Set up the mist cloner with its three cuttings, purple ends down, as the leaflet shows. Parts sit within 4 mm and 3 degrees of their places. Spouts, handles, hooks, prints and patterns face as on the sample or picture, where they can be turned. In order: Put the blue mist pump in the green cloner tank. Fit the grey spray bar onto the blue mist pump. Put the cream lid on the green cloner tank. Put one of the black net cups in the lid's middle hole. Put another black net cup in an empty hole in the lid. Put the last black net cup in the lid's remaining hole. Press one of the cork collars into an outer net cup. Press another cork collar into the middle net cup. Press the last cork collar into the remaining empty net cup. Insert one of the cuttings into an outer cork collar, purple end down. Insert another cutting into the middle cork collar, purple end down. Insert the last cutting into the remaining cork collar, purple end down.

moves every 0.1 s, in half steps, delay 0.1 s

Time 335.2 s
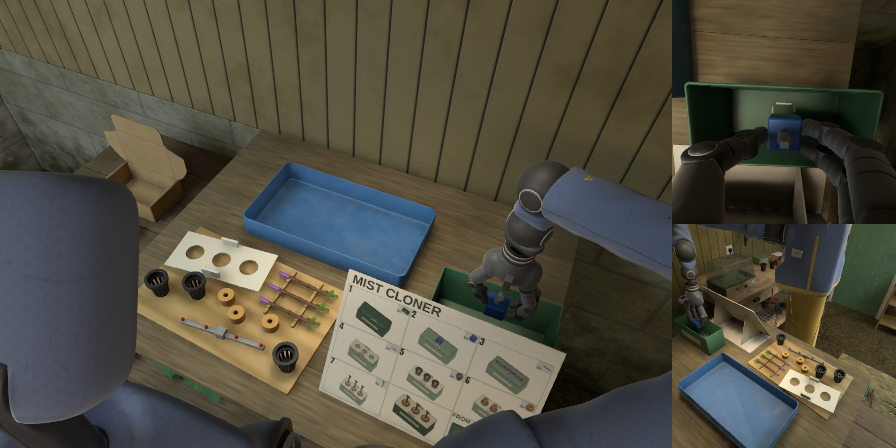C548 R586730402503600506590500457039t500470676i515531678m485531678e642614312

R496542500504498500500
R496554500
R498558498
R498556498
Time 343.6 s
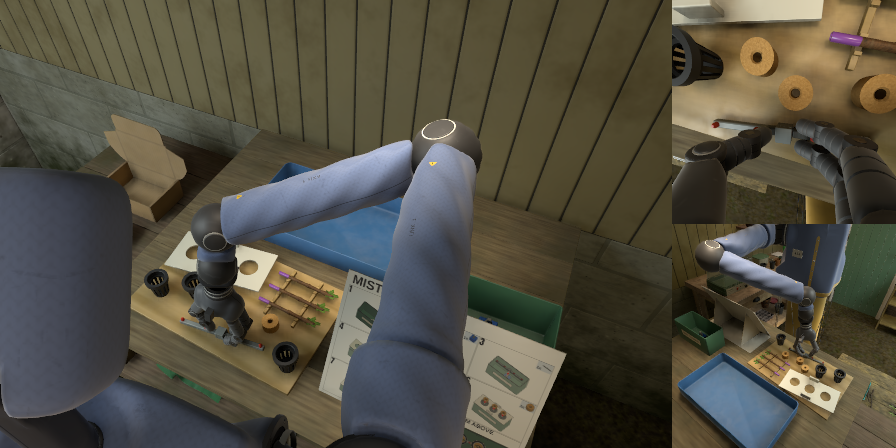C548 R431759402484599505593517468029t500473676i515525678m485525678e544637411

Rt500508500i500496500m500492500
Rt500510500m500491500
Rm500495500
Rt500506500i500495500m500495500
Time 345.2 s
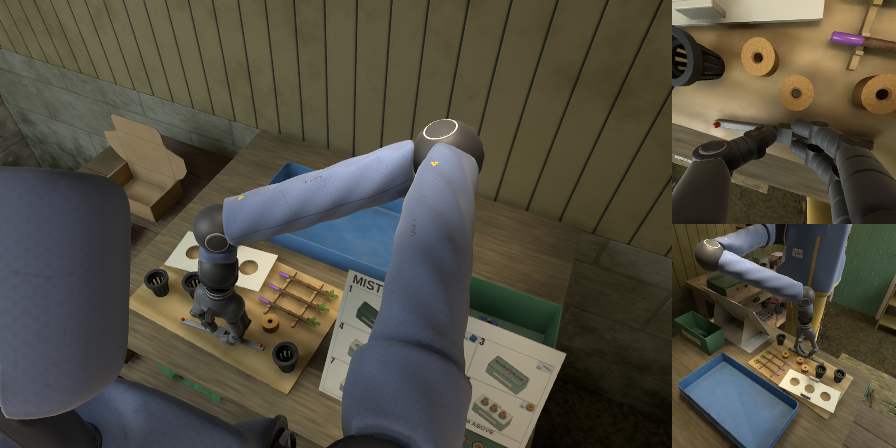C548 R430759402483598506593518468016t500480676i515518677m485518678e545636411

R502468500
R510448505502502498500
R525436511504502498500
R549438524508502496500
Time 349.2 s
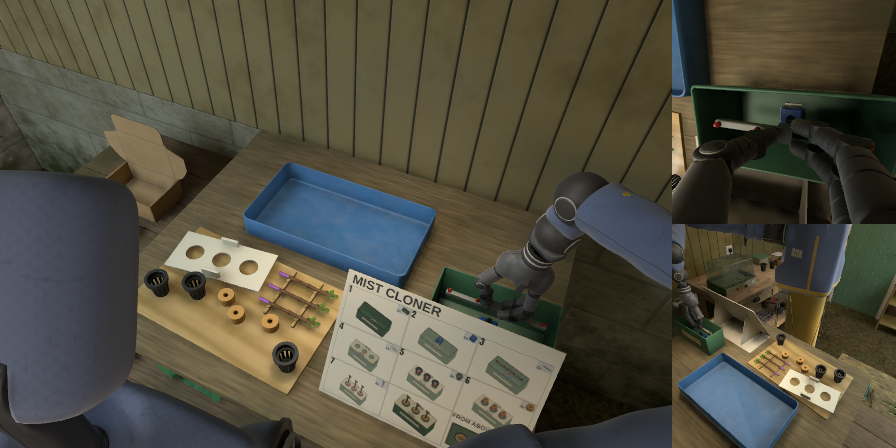C548 R587734404483598507589518459016t500480676i515518677m485518678e645623302

hold
hold
R496496500
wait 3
R496512498502498502500t500512495i500490496
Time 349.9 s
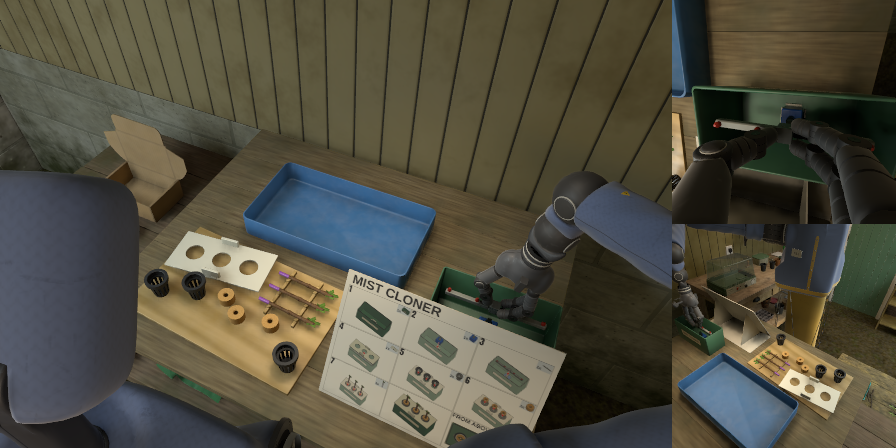C548 R586734404483598507589518459016t500480676i515518677m485518678e645623303

R496528496
R496534494502498502500
R496532496
R498526498504500502500
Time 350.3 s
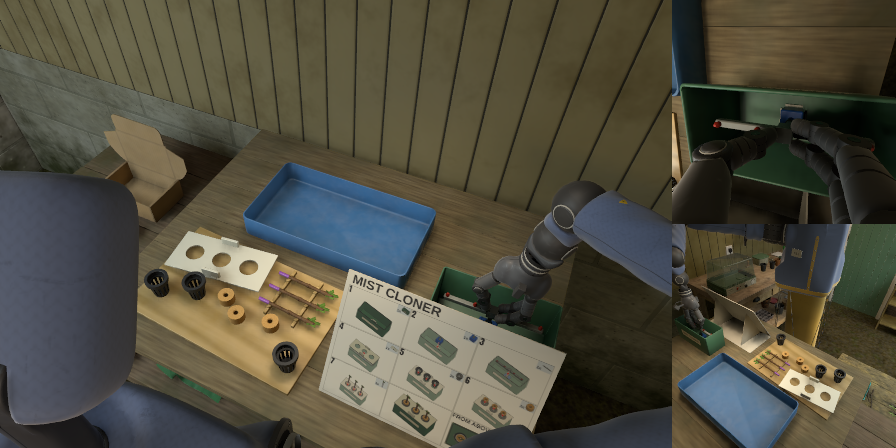C548 R586740404482598508590520460016t500480676i515518677m485518678e645626302

R500520498504500504500
R500516496502500504500
R500518496502500504500
R500518498502500504500
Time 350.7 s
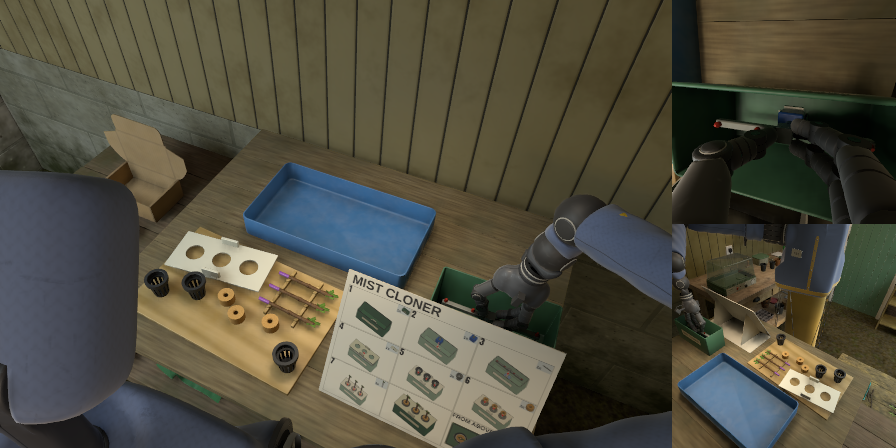C548 R586745404480597510589523461016t500480676i515518677m485518678e646628301

R498518498
R498516498
R498520498t500514495i500492498
R498522498
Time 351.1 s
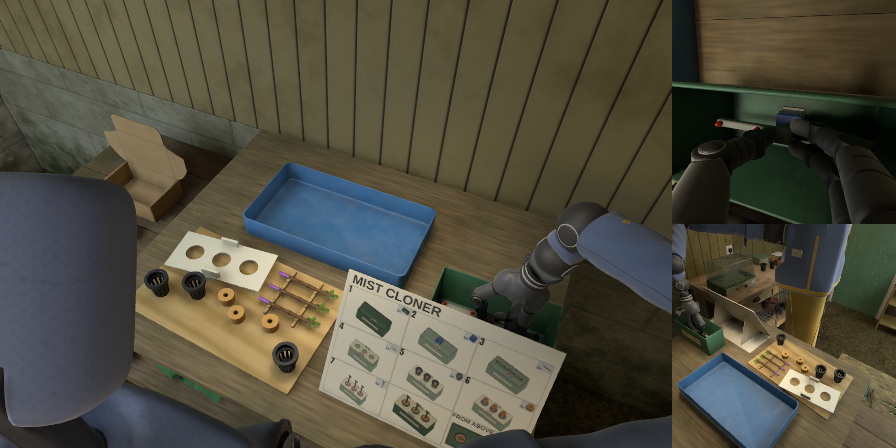C548 R586747404478597511589524461016t500479676i515517676m485517677e646629300

R498518498
R498512498
R496504498
R496502498e500494502
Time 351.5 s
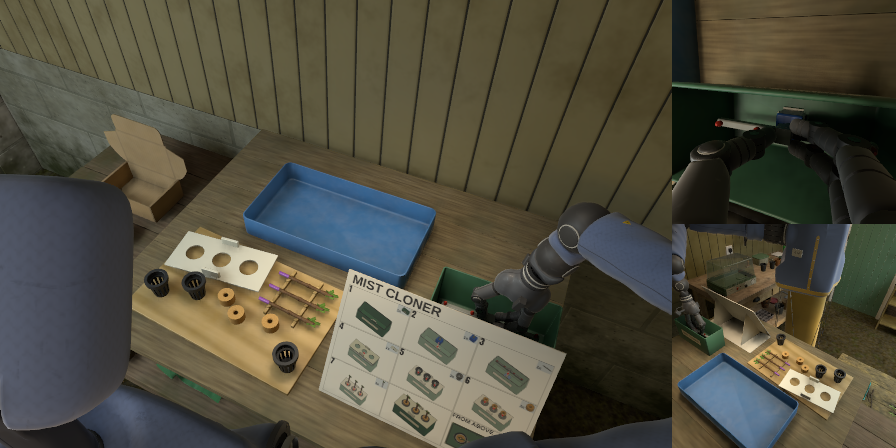C548 R586747404478597511589525461016t500478676i515517676m485517677e646629300

R496500498
hold
hold
Rt500511497i500494498m500493498
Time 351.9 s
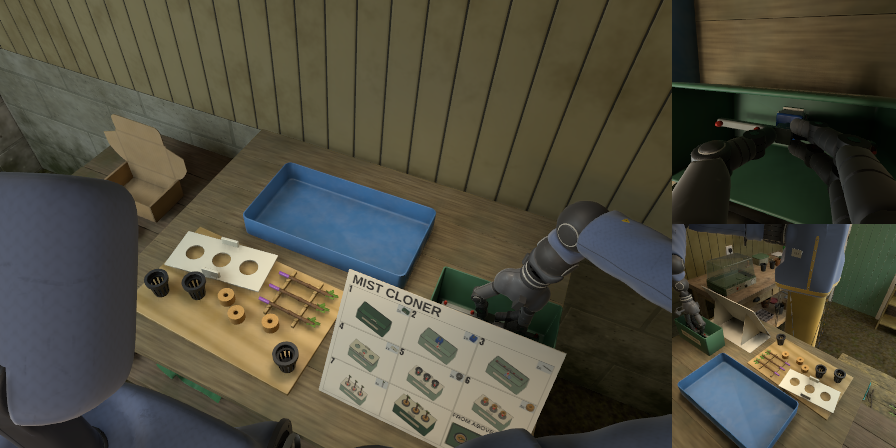C548 R586747404478597511589524461016t500479676i515517677m485517677e646628300

Rt500504499i500498499m500497499
Rt500499500i500501500m500501500
Rt500498500i500502500m500502500
Rt500497499i500504500m500504500
hold
Rt500498500
Ri500504501m500504501
R498496498t500501500m500504501
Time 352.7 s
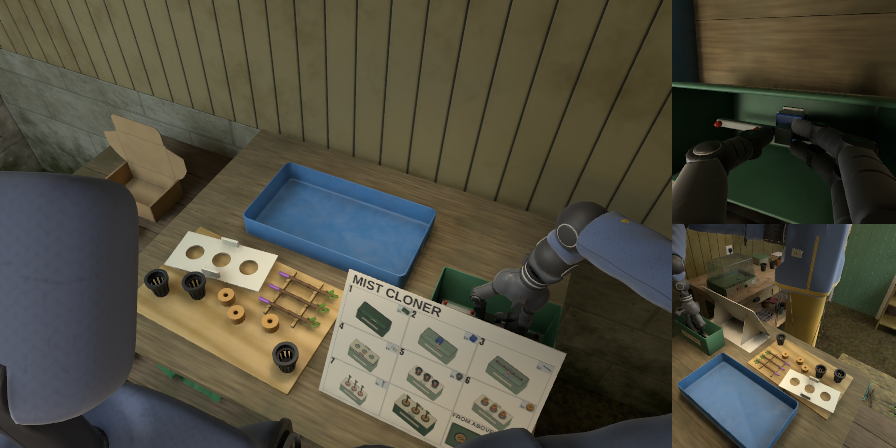C548 R586747404478597510589524461022t500475676i515519676m485519676e646628300

R498480498t500501500i500504501m500504501
R498460498i500504502m500504501
R496432498m500503501
R492412500t500495501i500505501m500506501
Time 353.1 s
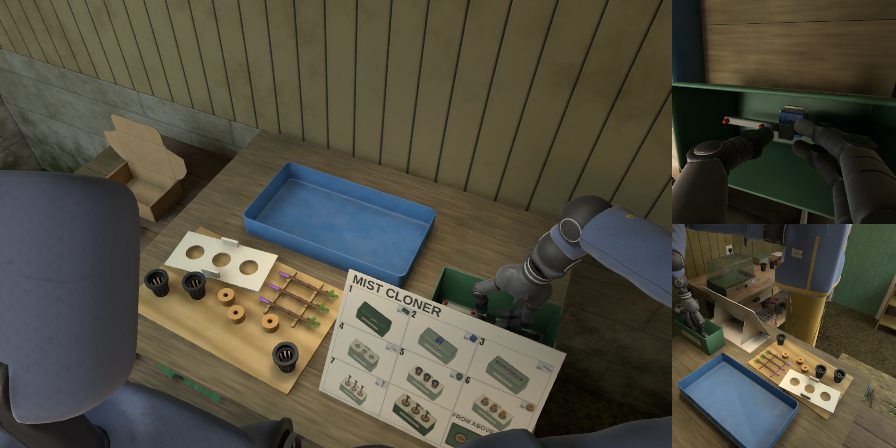C548 R586741404478597511589524461025t500475676i515523677m485523677e646627299

R475410515502506498500t500486500i500513500m500514500
R454422534504514496500t500478500i500521500m500521500e490466535
R433448554504520494500t500474500i500526500m500526500
R419472566506524494500t500473500i500528500m500527500
